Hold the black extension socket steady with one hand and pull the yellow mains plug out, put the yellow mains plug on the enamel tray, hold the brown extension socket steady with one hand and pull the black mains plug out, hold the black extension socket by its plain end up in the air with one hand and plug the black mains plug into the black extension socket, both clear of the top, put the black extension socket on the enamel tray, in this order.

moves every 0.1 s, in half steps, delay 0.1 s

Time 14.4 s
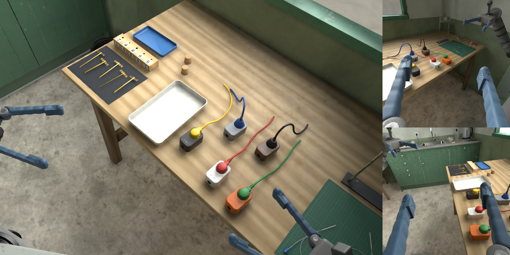C556 R542654303434518573573493568124e562703203 L432651345599517497496508400124e355695285

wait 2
R497496505501500502500
R493492511504498502500e501500507
R488484520508496504500e503500513
R482478529513496507500e505500516
R477470536516496510500e503502523
R471464544518494514500e502502529
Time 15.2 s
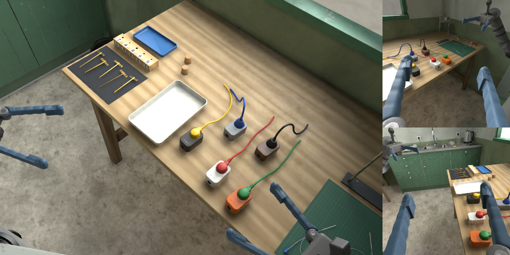C556 R540651306432514572572492569124e563703205 L432651345599517497496508400124e355695285

R466456550521494517500e504502535
R461450557523494520500e505500539
R456444560523494523500e503500543
R453440563524494527500e504500548
R451436567524494530500e505498552
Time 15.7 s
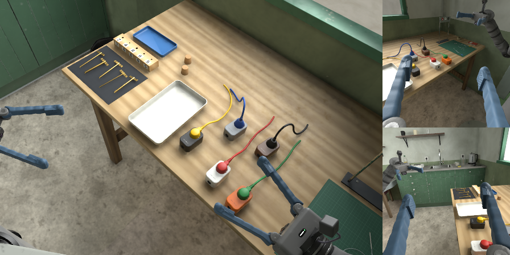C556 R532642317428494569570490571124e564702213 L432651345599517497496508400124e355695285

R449436571522496534500e505496555
R448438576517498535500e505494558
R446444581513500539500e504492560
R446454583508502539500e504490560
R444466587502504542500e503488562
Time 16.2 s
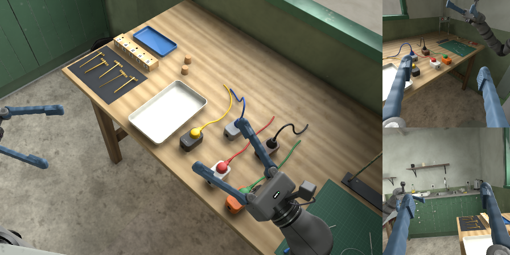C556 R521628333431467564569496573124e566701226 L432651345599517497496508400124e355695285

R445482592495506539500e504484563
R443500596490508536500e506480562
R443520599485512532500e507476563
R440542598478516527500e508474562
R442566597472518522500e509470559
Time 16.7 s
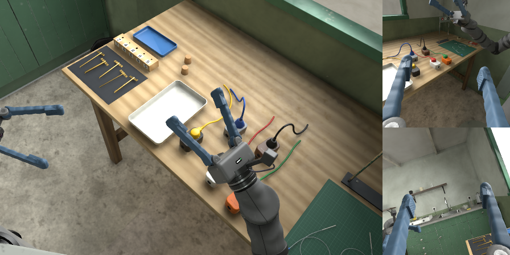C556 R508624353445451568569518570124e566697240 L432651345599517497496508400124e355695285

R442586591470522516500e511466560
R449606586466524509500e515462557
R458620576464528500500e516458556
R472628565465530494500e519454554
R488630553466534486500e519452554
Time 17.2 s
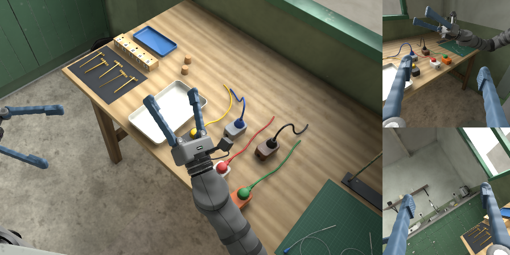C556 R495645375464465587577541548124e567690255 L432651345599517497496508400124e355695285

R505624542470534481500e518452549
R522616534473536475500e517452548
R537604527478536472500e516452543
R549590520482536471500e514452540
R558574513485534471500e514454534
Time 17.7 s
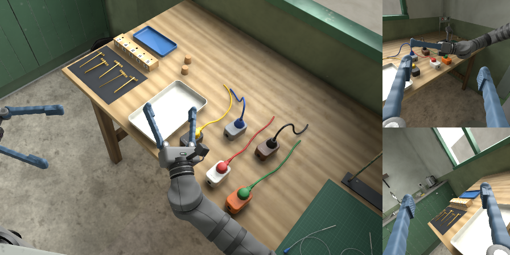C556 R498671383486487598592534518124e570680264 L432651345599517497496508400124e355695285

R562560507486534470500e512458531
R562548502489532470500e511462527
R560538499492528471500e509466524
R556530497495524474500e508470519
R552520498495520478500e507474515
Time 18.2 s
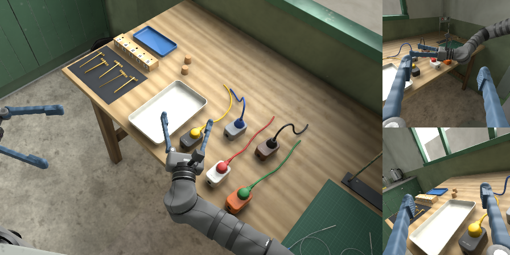C556 R510683384505495600599515496124e573673269 L432651345599517497496508400124e355695285

R543514497498518481500e503480513
R533510497499514486500e503484510
R522506498500510490500e501490507
R513504500
hold
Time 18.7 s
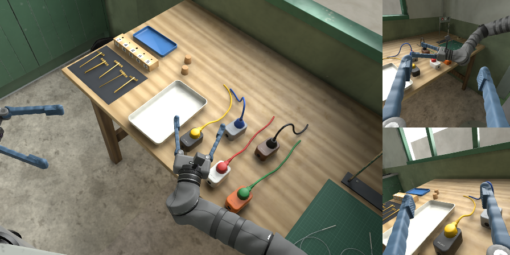C556 R519686383517494598599501483124e574668272 L432651345599517497496508400124e355695285

hold
hold
L521508514499498508495
L545516528497496515487
R500500500 L573524547496494524500
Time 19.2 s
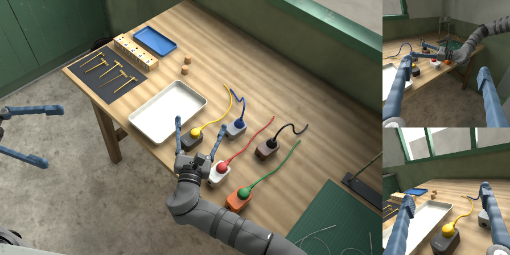C556 R520686383518494598598500482124e574668272 L434652346598519498496508400124e354694288

R502502499497502500494 L589530557495492529478
R507510492494508502500 L596534564496490534500
R516520485489516506485 L599536567496488537479e491444627
R524532476485524510500 L599538567497488535500
R532538472479530512491 L599540567496488534493
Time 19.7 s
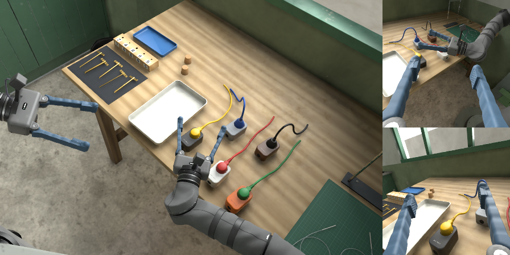C556 R521688382522498598598501478109e573670271 L452658357592539501499504400094e351687307

R529544472476534514500 L598546566496488534500
R520544477476536514490 L594552564496488534492e541430626
R502546486476538514500 L591558563496488534500e562446617
R483546498476538514491 L588560563496488531493e585468604
R458546515476538514500 L588564563496488531500e599482593
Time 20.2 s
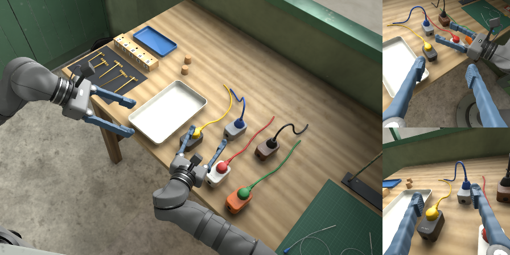C556 R526697377545517588589504454090e564681270 L473669371579561505506501400079e357671336

R439544526474536513493 L588568560496488531493e610492581
R430542530477534513500 L587570559496490531500e617496571
R433536528479530512496 L586572557498490530493
R445530523485524510500 L585574556498490530500
R458522518488518507500 L583574554498490530495
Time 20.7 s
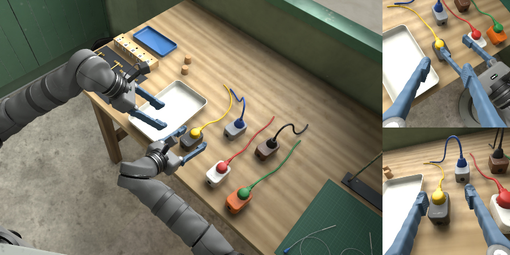C556 R513707383565538566571501430070e527688281 L494685386560579508514499401058e386668357

R475512510 L578570550497492528500
R488504504497504502500 L572562545497492525497
L557550537498494520500
L544536527498496514500e559478517
L525522516
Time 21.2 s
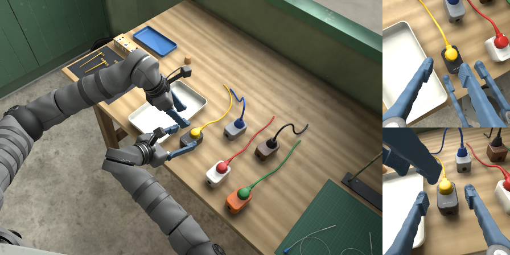C556 R509709384568542560566500425070e521687283 L508698396545589508519499402050e404666362

L511510507501498504500
L503502500
hold
hold
R509522511500498500496 L510518490502498499500
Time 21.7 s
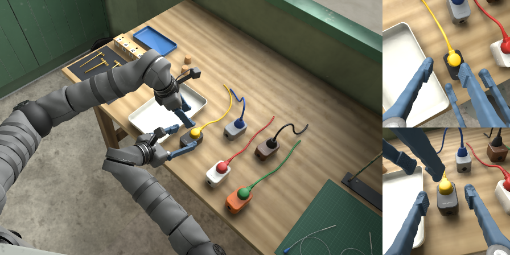C556 R509709384568542560567500425070e521687283 L511701398541591508520500402050e409663364

R518544519 L521536481e505514493
R524554524 L527548473e508514494
R522550521 L527548476500498500500e511514494
R518544519 L525544483
R518540516 L522542493
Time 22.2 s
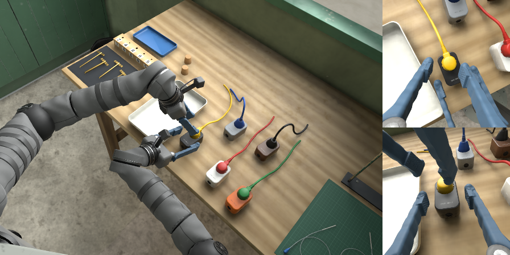C556 R512717388568542561567500426070e522686285 L515708394541591509521500402050e410666363

R511528511 L520538500
L515536503
L511524501
hold
hold
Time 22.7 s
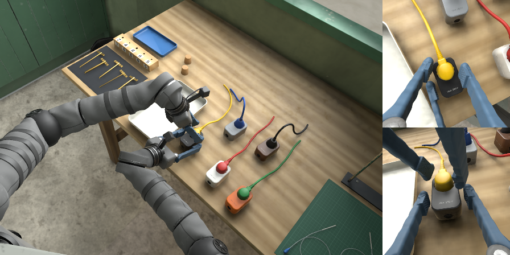C556 R514723390567542561567500426066e522685285 L519716393541591509522500402050e414669361

hold
R502500499500500500460 L500500500502500499460
R500500500500500500460 L500500500502500499460
R500500500500500500460 L500500500500500500460
R500500500500500500460
R500500500500500500460
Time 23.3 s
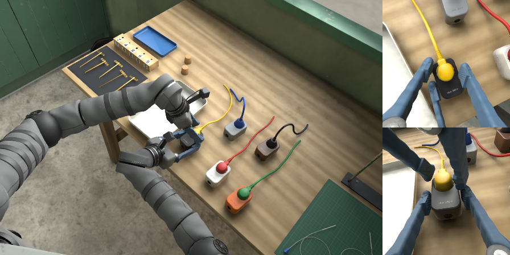C556 R514723390567542561567500426049e522685285 L519716393541590510522501402050e414670361

R500500500500500500490 L500500500500500500465
R500500500500498500490
R500500500500496500490
hold
hold
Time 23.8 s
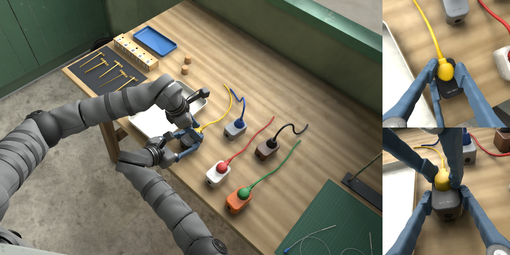C556 R514723390567542560567500425048e522685285 L519716393541591510523500403032e414670361

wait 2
Re512492506
Re517484512
Re521476517
R504506492e528482513 L496498508499504498500
R508514478e540492502 L489494521495504497500
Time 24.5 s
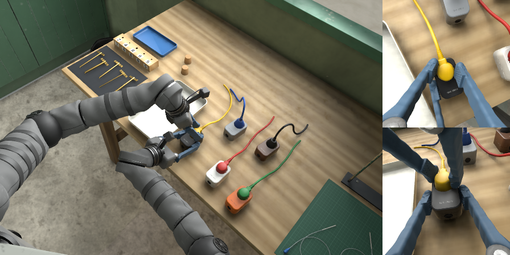C556 R514723390567542561567500426048e523684286 L519716393541591510524500403032e414670361

R504520486e522492503 L493492513499504498500
R488522514e481484515 L505492491508504504500e503482510
R491522515e481482515 L505492493e501474514
R504520486e516502495 L496492514500504500500
R505520481
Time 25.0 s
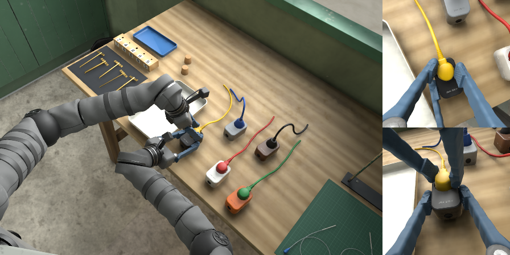C556 R514723391569540560566500425048e523680289 L519716394541591512524502403032e413667362

R493520508 L509492488503504500500
L507492492
R506520485 L496492514500506500500
R505520481
R493520508 L509492488502504499500
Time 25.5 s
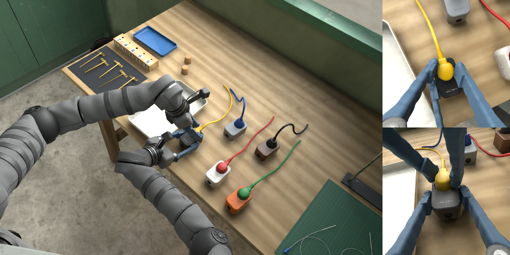C556 R514723390568541561566500425048e523680289 L519716393540591511523501403031e413667362

hold
R504520486 L495492517500504497500
L496494511495504497500
R493520508 L509494488503502500500
R491520512 L507494492
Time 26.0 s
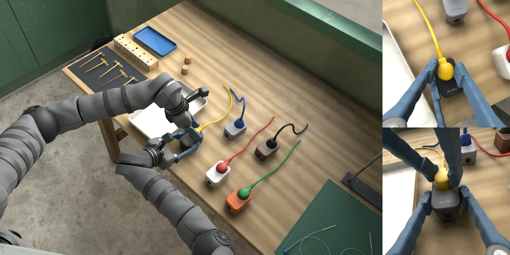C556 R514723390567540562568501426048e525681288 L519716393542590508523498403031e412667362

R506520485 L496494514500504500500
R505520481 L496494511
R493520508 L509494488502502499500
R491520512 L507494492
R503520485e513506494 L494494515499504498500
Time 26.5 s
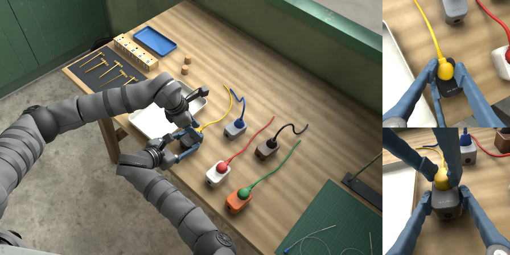C556 R514723391568540561567501426048e523680289 L519715393541590511524501403031e413666363

R505520481 L496494511493504498500
R492520509 L509494488501502502500
R491520512 L507494492
R505520483 L496494514499504498500
R505520481495496504500
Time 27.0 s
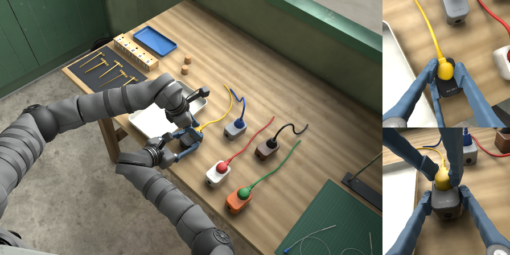C556 R514723391568540561566501425048e524680289 L519715393540591511523502403031e413666363

R493520508 L509494488503502500500
L507494492508502504500
R505520483 L496494514500502500500
R505520481
R493520508 L509494488502500499500
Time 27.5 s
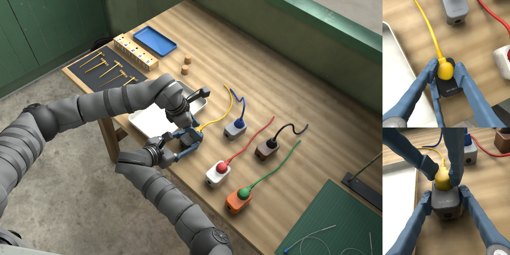C556 R514723390568541561567500426048e524680289 L519715393541591510522501403030e413665363

R491522512 L507494492
R503520485 L494494515499502498500
L496494511493502498500
R493520508 L509494488501502502500
R491520512 L507494492
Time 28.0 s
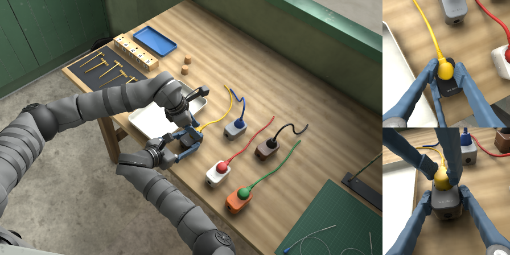C556 R514723390567541562568500427048e525681288 L519715393542590508523498403030e412665363

R503520485e512506493 L494494515499502498500
Re524510489 L496494511
R492520506 L509494488503500500500
hold
R505520483 L496494514499502498500
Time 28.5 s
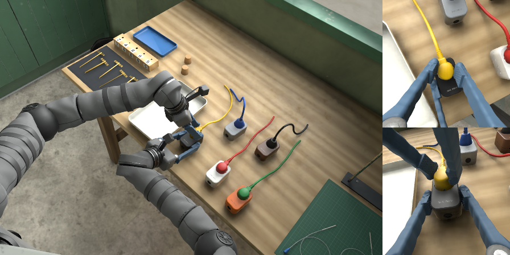C556 R514723390567540562568501426048e525680289 L519714393542590509523499403030e412665363

R505520481 L496494511493502495500
R492520509 L509494488502500499500e503506498
R490520513 L507494492
R503520485 L494494515499502498500
L496494511
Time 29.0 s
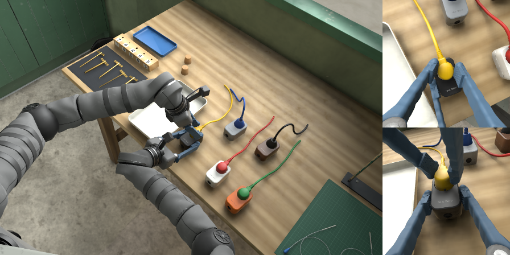C556 R514723391568540561566500425048e523680289 L519714393541591512523502403030e413665363

R492520506 L509494488503500500500
hold
R503520485 L494494515500502500500
L496496511
R493520508 L509494488502500499500
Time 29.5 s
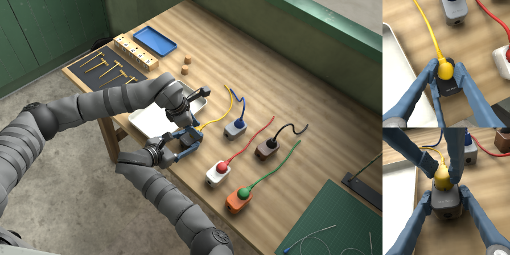C556 R514723390568541561567500426048e524680289 L519714393541591510522501402030e413665363

R491520512 L508496491
R503520485e511506494 L494496515499502498500
L496496511492502496500
R493520508 L509496488500500500500
R491520512 L508496491
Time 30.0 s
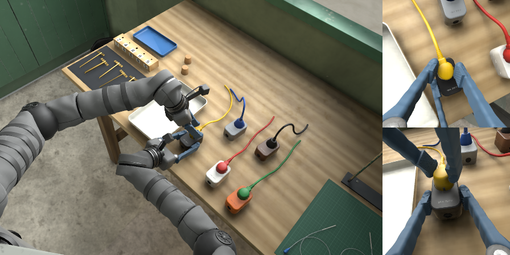C556 R514723390567541562568500427048e525680289 L519713393542590507522498403030e412665363

R503520485 L496496514500500500500
hold
R493520508 L509496488500500500500
R491522512 L507496492
R503522485 L494496515499502498500
